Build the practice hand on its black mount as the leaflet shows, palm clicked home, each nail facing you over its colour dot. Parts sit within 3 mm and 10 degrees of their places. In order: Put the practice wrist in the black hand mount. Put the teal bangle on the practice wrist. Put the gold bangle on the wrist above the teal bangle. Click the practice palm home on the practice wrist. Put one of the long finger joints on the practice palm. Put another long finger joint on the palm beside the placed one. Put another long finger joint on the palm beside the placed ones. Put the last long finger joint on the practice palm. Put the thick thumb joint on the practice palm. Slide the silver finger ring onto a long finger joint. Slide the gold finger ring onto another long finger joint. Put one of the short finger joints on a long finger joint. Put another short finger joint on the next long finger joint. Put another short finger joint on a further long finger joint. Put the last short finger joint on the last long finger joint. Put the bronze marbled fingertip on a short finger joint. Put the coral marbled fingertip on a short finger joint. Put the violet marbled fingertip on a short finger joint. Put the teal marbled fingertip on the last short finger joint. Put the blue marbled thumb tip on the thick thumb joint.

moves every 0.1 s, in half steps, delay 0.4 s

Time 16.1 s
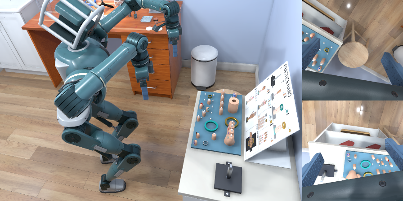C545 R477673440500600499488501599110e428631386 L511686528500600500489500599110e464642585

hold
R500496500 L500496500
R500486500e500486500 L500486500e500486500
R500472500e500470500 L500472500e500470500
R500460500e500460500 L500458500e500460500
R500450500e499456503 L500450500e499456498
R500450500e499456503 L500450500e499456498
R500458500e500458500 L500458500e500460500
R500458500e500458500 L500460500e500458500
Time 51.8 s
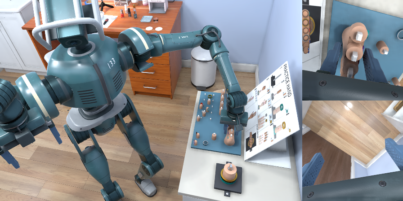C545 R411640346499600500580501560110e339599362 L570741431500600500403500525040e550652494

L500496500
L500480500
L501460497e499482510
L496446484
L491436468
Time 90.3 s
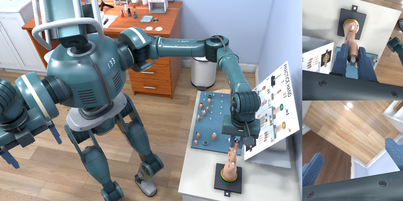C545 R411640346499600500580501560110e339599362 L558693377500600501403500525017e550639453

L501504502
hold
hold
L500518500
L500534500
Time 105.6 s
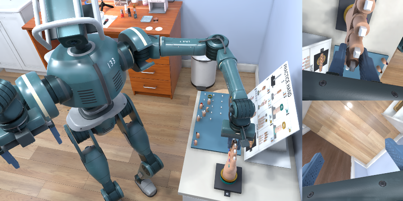C545 R411640346499600500580501560110e339599362 L562714393500600500403500526023e552647466

L500502500500500500507
hold
hold
L500488500
L500468500
L501450502
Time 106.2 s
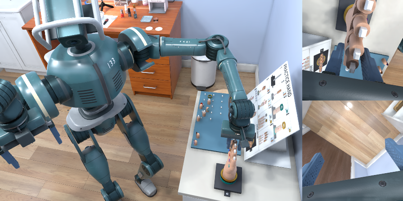C545 R411640346499600500580501560110e339599362 L562714393500600500403500526030e552647466

L502436503
L500444521
L499468551
L500492578
L500510594
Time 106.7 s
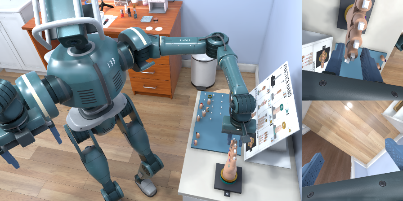C545 R411640346499600500580501560110e339599362 L562706393500600500403500526030e553645466

L500522598500500500506
L500528598
L500530598
L499532597
L499536597
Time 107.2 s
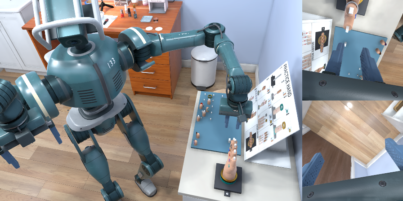C545 R411640346499600500580501560110e339599362 L562702411500600500403500526032e552643483

L499538597
L499538597
L498538595
L500540594
Re502500499 L499542592e450500558
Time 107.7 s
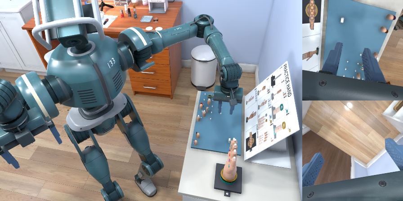C545 R411640346499600500580501560110e339599362 L562711438500600500403500526036e545646508

L499544592e447500553
L499544592e450496546
L499546592502500499500e455494542
L499548592e459496532
L500550590
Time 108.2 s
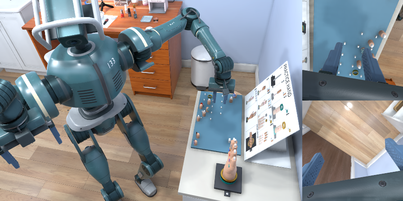C545 R411640346499600500580501560110e339599362 L561723465500600500403500526036e531645527

L500552590
L500556585
L499560579e485504511
L500556562
L501546538
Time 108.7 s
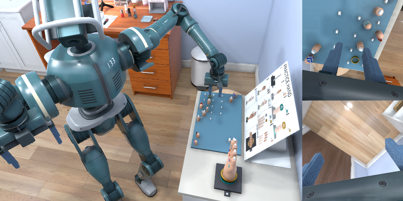C545 R411640346499600500580501560110e339599362 L560736490500600500403500526036e519644538

L500530521
hold
hold
hold
hold
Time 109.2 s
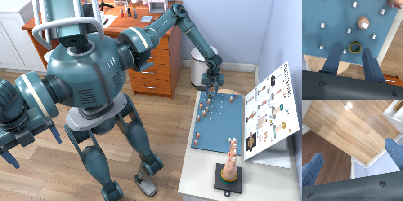C545 R411640346499600500580501560110e339599362 L560751506500600500403500526036e516644539

L495516498500498500500
L489530497500496500500
L492528498e521498484
L498520501e521494484
L500512500
hold
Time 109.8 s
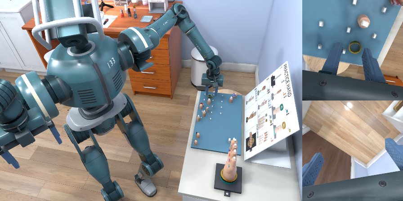C545 R411640346499600500580501560110e339599361 L560751507500600500403500525036e518644539

hold
L500500500500500500483
hold
hold
hold
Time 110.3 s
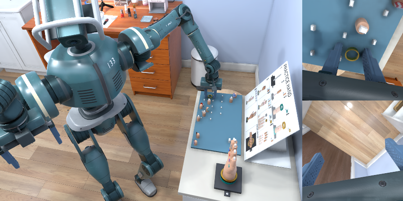C545 R411640346499600500580501560110e339599361 L559757506500600500403500524036e522644536

L500496500
L500478500
L500458496500500500495
L499436478
L498420460
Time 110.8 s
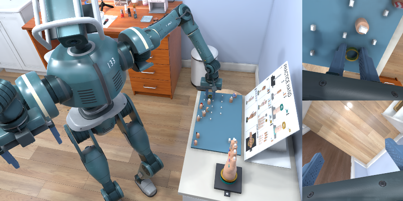C545 R411640346499600500580501560110e339599362 L559757506500600500403500524023e522644536

L498418444e483494510
L499422429e497498502
L500430419e512502493
L499438413e529506482
L499442409e536510478
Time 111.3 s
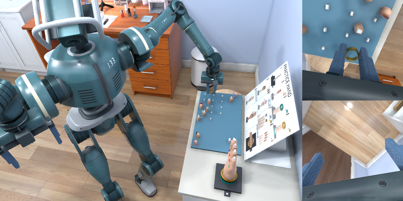C545 R411640346499600500580501560110e339599362 L558741500500600500403500524023e516640540

L498444407e544514468
L500448406
L501454403500502500500
L498456402
L498458402
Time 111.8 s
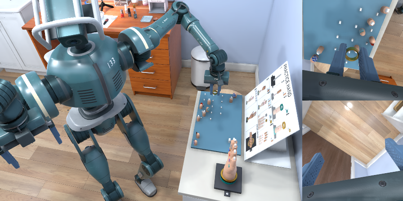C545 R411640346499600500580501560110e339599362 L559724480500600500403500524023e520641537

L500460402
L500464402
L499464400
L500466399
L499468397
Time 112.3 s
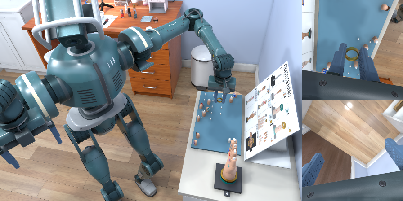C545 R411640346499600500580501560110e339599361 L559710451501600501403500525023e535644523

L498472398e533494403
L499474397e526490403
L499476397e519492400
L499480397e508492399
L498484395
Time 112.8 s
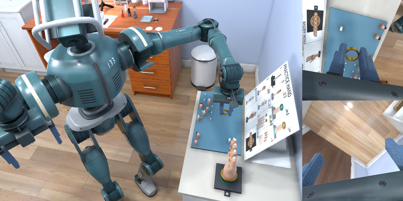C545 R411640346499600500580501560110e339599361 L559700423500600501403500525023e549646499

L499492397500502500500
L500500402
L501514428
L501522458497500499500
L502516483
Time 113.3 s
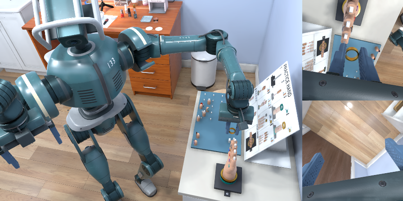C545 R411640346499600500580501560110e339599362 L559695394500600501403500525023e553644470

hold
hold
hold
L500516500
L499532498
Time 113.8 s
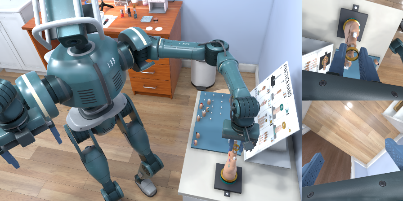C545 R411640346499600500580501560110e339599362 L559698380500600500403500525023e550645454

L499534498
L500528500
L500528500
L500534500
L500538500
L500536500
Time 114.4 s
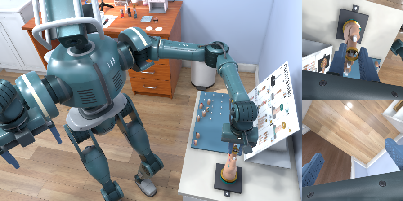C545 R411640346499600500580501560110e339599362 L559703380500600501403500525023e550647453

L500526500
L500516500
hold
hold
hold
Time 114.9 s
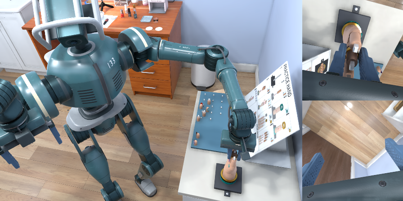C545 R411640346499600500580501560110e339599362 L559712380500600500403500525023e550651453

L498502501500500500510
L498502501500500500507
hold
hold
L500488500
L500468500
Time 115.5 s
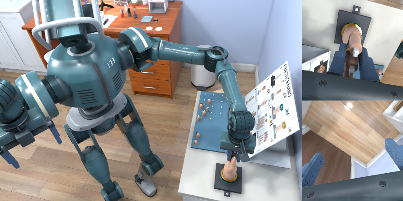C545 R411640346499600500580501560110e339599361 L559714380501600500403501525023e550652453

L501444502500498500500
L501424506500494500500
L500426528500486500500
L500446562500476500500
L501472587500470500500
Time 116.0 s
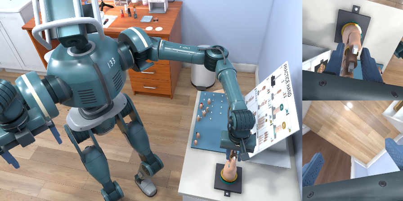C545 R411640346499600500580501560110e339599362 L559711380501600500403500525030e550650453

L500490601501468502500
L499506604501468502500e502498602
L499518604501466502500e497500600
L498524602501466502500
L501526603503468501500
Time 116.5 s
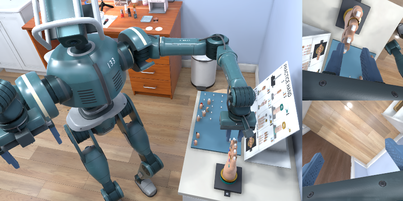C545 R411640346499600500580501560110e339599361 L559695392501600500400501509030e552645466

L501528600502468499500
L499534599500468500500
L499536599501468502500
L499536599501468502500
L500538598500468500500
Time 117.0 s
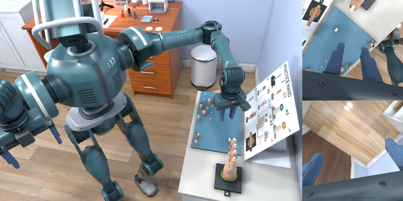C545 R411640346499600500580501560110e339599361 L558700420500600500403500477030e550645494

L501540596500468500500
L498544595500468500500e448496566
L499546592500468500500
L500548590500468500500
L501552591503468501500
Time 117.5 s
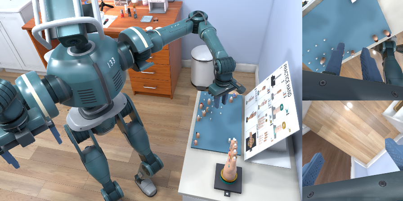C545 R411640346499600500580501560110e339599361 L558710448500600500414500448030e538645519

L500556590500468500500e457488533
L500560585500468500500e461496529
L500566578500468500500
L500572569500470500500
L499566556502474499500
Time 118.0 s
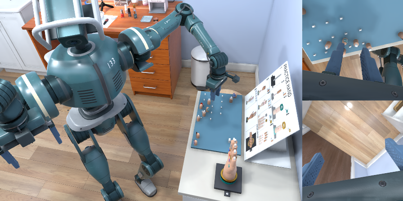C545 R411640346499600500580501560110e339599362 L557723474500600500434500425030e523642534

L499554531502480499500
L500536512500488500500
L502514503
hold
hold
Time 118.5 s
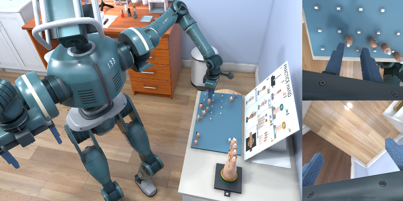C545 R411640346499600500580501560110e339599362 L557741494500600500459500409030e518641538

L496512500
L491526500e509506495
L493534499e516512488
L497536499e518510487
L500528500
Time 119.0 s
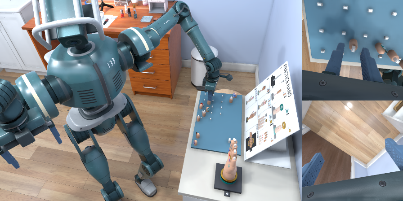C545 R411640346499600500580501560110e339599362 L557746495500600500464500407030e520641537

L500516500
L498508501
hold
hold
L500498500500500500482
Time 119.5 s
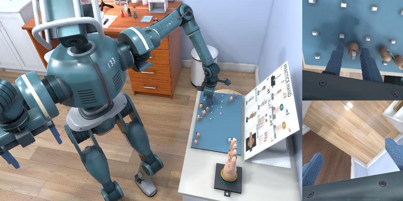C545 R411640346499600500580501560110e339599361 L556754495500600500464500407030e524644534

hold
L500500500
hold
hold
hold
L500498500500500500493
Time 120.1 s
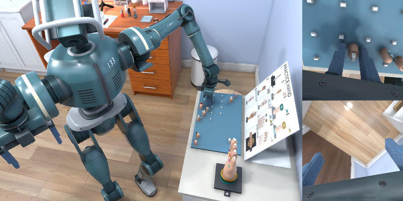C545 R411640346499600500580501560110e339599362 L555755495500600500464500407020e525644533

L501484497500502500504
L501466493500506500500
L500452472500514500500
L502446446500526500500
L504444426500532500500
L506442416500534500500
L505442412500536500500
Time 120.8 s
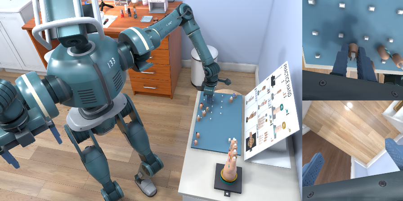C545 R411640346499600500580501560110e339599362 L556751495500600500462500408016e523643535

L503444411500538500500
L503446411500536500500
L505448412500536500500
L506448409500536500500
L505448410500536500500
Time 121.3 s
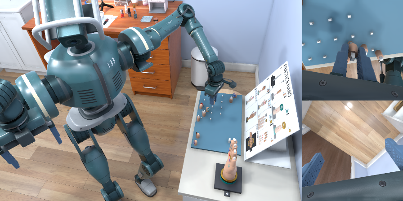C545 R411640346499600500580501560110e339599362 L557735475500600500436500423016e526643532

L505448410500536500500
L506450409500536500500
L505452410500536500500
L504452408500536500500e539492423
L505452407500536500500e533488417
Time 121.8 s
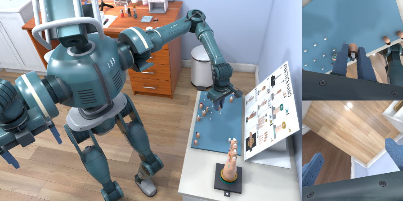C545 R411640346499600500580501560110e339599362 L558720450501600500414501450016e538646519

L505452407498536501500e527488418
Re501500502 L505454407498536501500e521486415
L505454407499534498500
L504458406499534498500
L505464410500534500500
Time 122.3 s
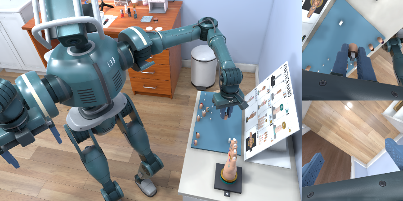C545 R411640346499600500580501560110e339598361 L560706425501600501402501483016e549645498

L503480432500528500500
L501494453499518498500
L503500477
L501500493
L500500500498500501500
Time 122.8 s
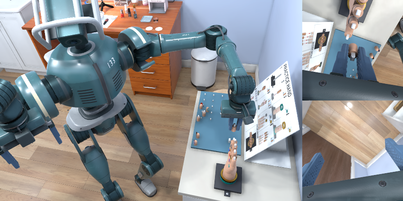C545 R411640346499600500580501560110e339598362 L562695399500600500401500516016e553641473

hold
L501500502500500500500
L500504500
L500518500
L499532503501502502500
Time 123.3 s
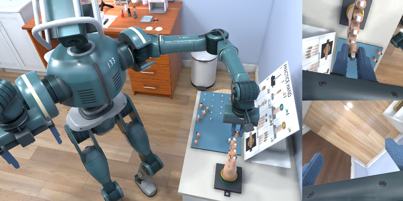C545 R411640346499600500580501560110e339598362 L562694393501600500403501525016e552641467

L499532503
L500526500
L500520500
L500514500
L500508500
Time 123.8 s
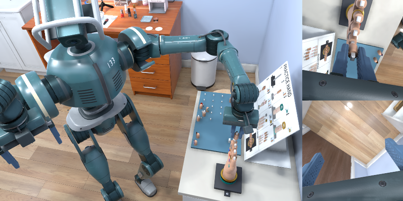C545 R411640346499600500580501560110e339598362 L562697393500600500403500525016e553642467

hold
hold
L500502500502500499510
L500502500500500500507
hold
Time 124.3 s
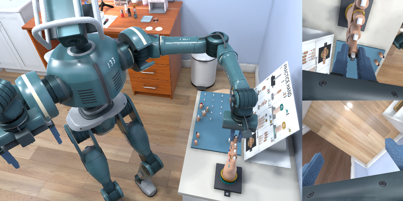C545 R411640346499600500580501560110e339598362 L562702393500600500403500525016e553644467

L500500500500500500500
L500488500
L500468500
L502460512500498500500
L510468534500494500500
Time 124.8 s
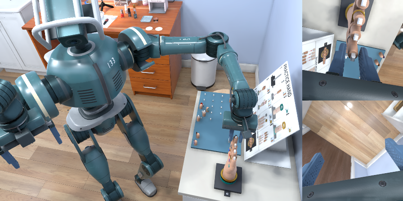C545 R411640346499600500580501560110e339598362 L562702393500600500403500525023e553644467

L517490562500488500500
L523512586500484500500
L525526598500484500506
L524534599500484500500
L524540599501482502500
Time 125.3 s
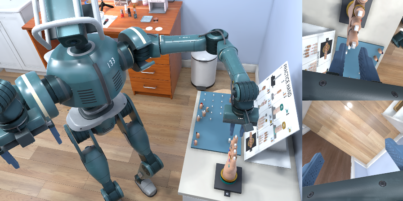C545 R411640346499600500580501560110e339598362 L563695397500600500403500523023e553642470

L524542596501482502500
L524544596502484499500
L523546595502484499500
L525546594500482500500
L524548592500482500500
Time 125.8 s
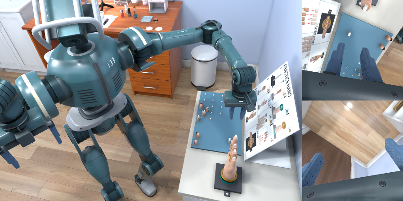C545 R411640346499600500580501560110e339598362 L569702423500600500400500508029e550645495

L523550595500484500500
L523550593500484500500
L524550592500482500500
L524552592500482500500e475500533
Re500504500 L523552590500482500500e477504529
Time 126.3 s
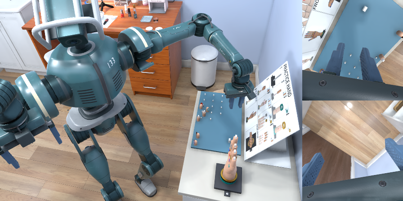C545 R411640346499600500580501560110e339598362 L575714446500600500400500493029e542646513

L523554590502484499500
L521556587499484498500
L520558585500482500500
L518552573502484499500
L513544548502490499500
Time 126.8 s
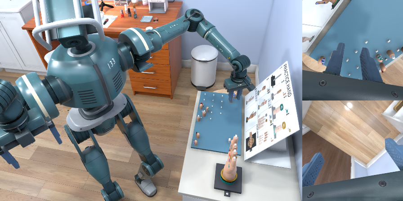C545 R411640346499600500580501560110e339599362 L582730475499600500403500475029e534646524

L508528526499494498500
L503512510
hold
hold
hold
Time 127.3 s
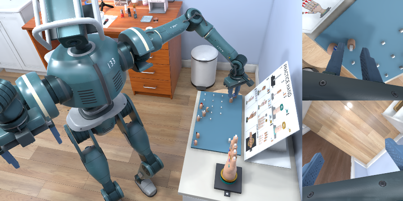C545 R411640346499600500580501560110e339599362 L587744495500600501408500461029e534646524

hold
L494512501
L489526501
L492536502
L498536501
L500528500
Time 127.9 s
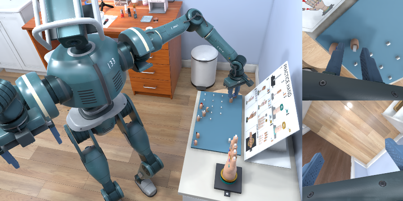C545 R411640346499600500580501560110e339599362 L587746496501600500408501460029e534646524

L500516500
hold
L500502500
L500500500500500500482
hold
